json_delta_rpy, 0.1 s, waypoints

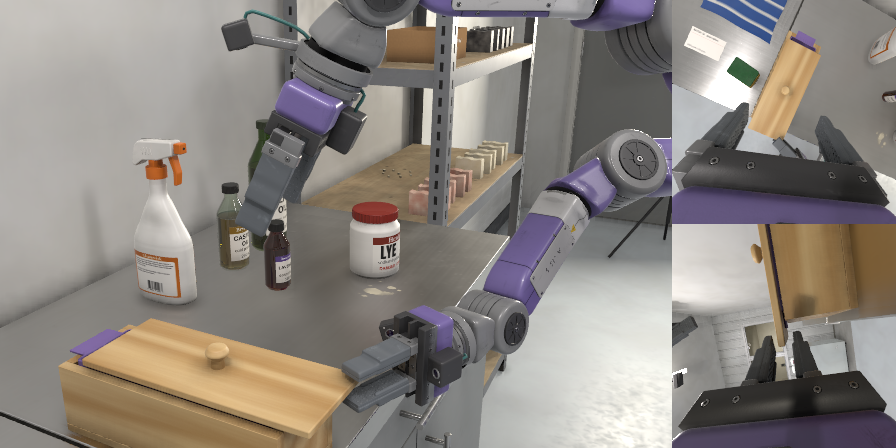R 472 477 93, 39 92 0, 0 0 -100, 26. L 550 509 292, 41 11 -90, 25 -97 0, 94. Camera 215 1027 481, 43 -84 -33, -89 -46 0

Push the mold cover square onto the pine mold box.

{"right": {"position": {"x": -18.0, "y": 2.0, "z": 0.6}, "rotation": {"roll": -0.3, "pitch": 0.5, "yaw": -0.1}}, "left": {"position": {"x": -0.1, "y": -0.4, "z": 0.0}, "rotation": {"roll": -0.3, "pitch": 0.1, "yaw": 0.1}}}
